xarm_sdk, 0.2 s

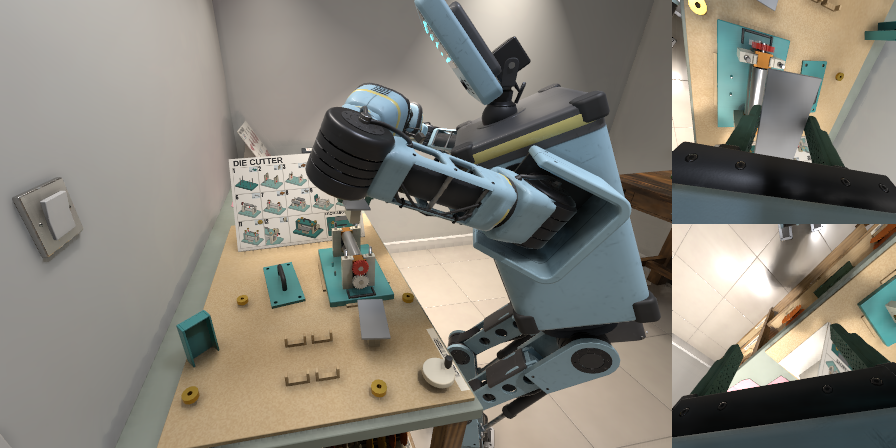R 383 -202 1041, 0 0 -100, 0 100 0, 110. L 406 153 1084, 31 19 -93, 81 47 36, 54. Base. Camera 188 816 1359, 33 -84 -43, -93 -36 -3
right.set_servo_cartesian([382.7, -202.1, 1041.0, 179.9, -0.1, 180.0])
right.set_gripper_position(850)
left.set_servo_cartesian([405.5, 153.3, 1084.0, 158.6, -0.2, 120.2])
left.set_gripper_position(418)
base.move(0.0, 0.0, 0.0)

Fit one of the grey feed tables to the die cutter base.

right.set_servo_cartesian([382.6, -202.2, 1041.0, 179.9, 0.0, 180.0])
left.set_servo_cartesian([389.1, 94.1, 1078.0, 158.1, 0.1, 120.2])
left.set_gripper_position(326)
base.move(0.1, -0.2, 0.0)
